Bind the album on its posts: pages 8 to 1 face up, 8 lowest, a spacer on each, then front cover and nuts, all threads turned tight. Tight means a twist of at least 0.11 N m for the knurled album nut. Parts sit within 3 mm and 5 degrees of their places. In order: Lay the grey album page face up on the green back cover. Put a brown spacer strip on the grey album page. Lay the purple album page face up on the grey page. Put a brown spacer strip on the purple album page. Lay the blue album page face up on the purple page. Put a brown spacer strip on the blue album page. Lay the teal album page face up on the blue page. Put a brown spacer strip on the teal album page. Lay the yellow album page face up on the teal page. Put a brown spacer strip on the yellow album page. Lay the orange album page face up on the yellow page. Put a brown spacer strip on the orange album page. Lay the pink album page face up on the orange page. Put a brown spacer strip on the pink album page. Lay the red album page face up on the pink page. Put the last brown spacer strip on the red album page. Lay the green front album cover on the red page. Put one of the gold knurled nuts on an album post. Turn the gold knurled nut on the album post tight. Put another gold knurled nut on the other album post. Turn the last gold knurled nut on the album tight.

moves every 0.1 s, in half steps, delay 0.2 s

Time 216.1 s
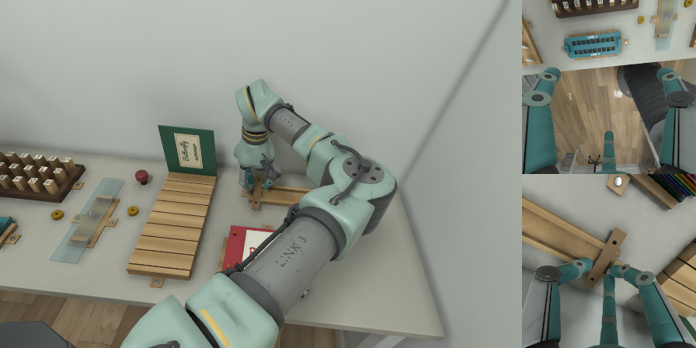C545 R503638378500600500400500508021t500465647i509505647m492505647e537575316 L349566322500600500594500533142t500582647i571459647m429459647e312524264

R498520498
R500516498
R500510498
hold
hold
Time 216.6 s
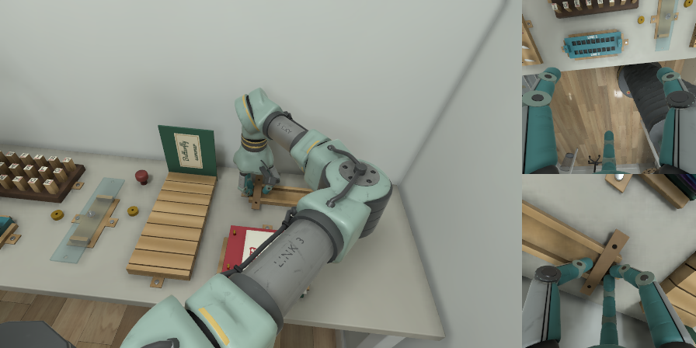C545 R503643378500600500400500508021t500465647i509505647m492505647e537576316 L349566322500600500594500533142t500582647i571459647m429459647e312524264

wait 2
Rt500505500i496497500m504497500
hold
Rt500505500i495497500m504497500
Rt500505500
R498490496t500503499i495498497m505498497
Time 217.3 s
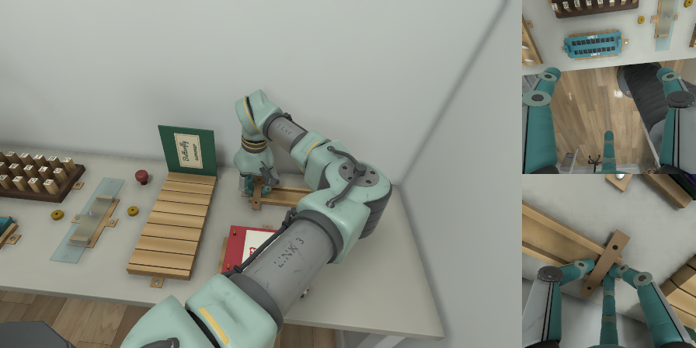C545 R503643378500600500400500508015t500469647i507503648m493503648e537577316 L349566322500600500594500533142t500582647i571459647m429459647e312524264

R498484496t500506498i491496494m509495494
R498468490t500506497i490495493m510495493
R495454480t500507498i490495494m511495494
R492436458
R489428434500500498500
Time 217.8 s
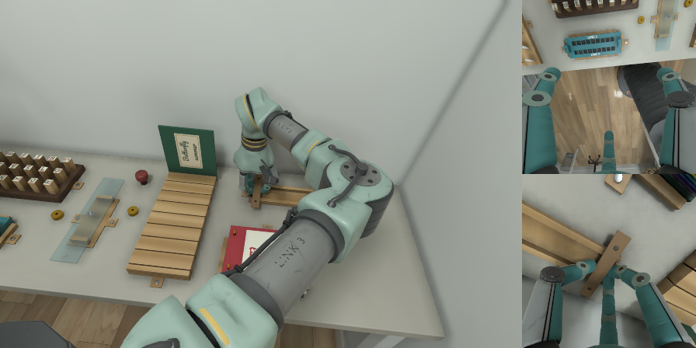C545 R502638376500600500400500508012t500470646i506503647m494502647e538575315 L349566322500600500594500533142t500582647i571459647m429459647e312524264

R484438407
R481458385500500496500
R478478369500500494500
R476490363498500492500
R476498361498500492500
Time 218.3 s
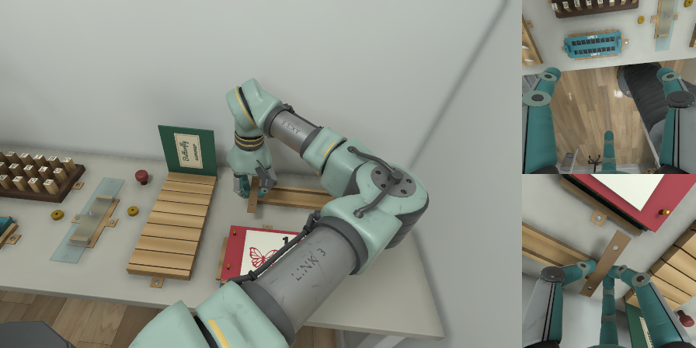C545 R500630360502600501400502508012t500470646i506503647m494502647e546571307 L349566321500600500594500533142t500582647i571459647m429459647e312524264

R476500363498500492500
R479504375
R481506393498500496500
R487508423
R492506450
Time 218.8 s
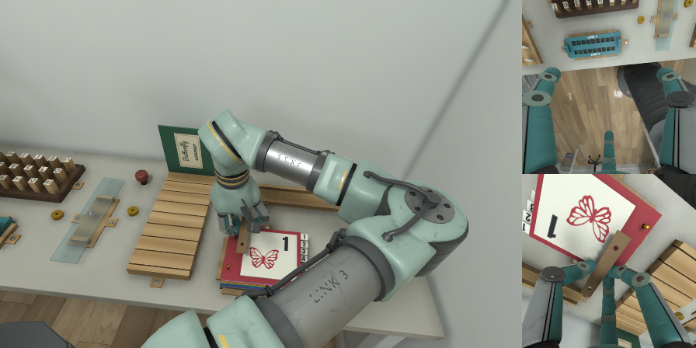C545 R495630335507600500401507508012t500470646i506503647m494502647e552571299 L349566322500600500594500533142t500582647i571459647m429459647e312524264

hold
hold
hold
hold
hold
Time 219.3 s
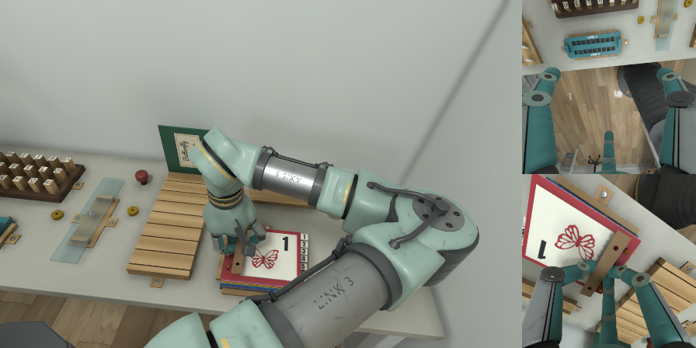C545 R494631329507600499401507508012t500470646i506503647m494502647e553571297 L349566322500600500594500533142t500582647i571459647m429459647e312524264

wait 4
R492498498
R484498499
R474498499
R470500499
R476504499
R486506499
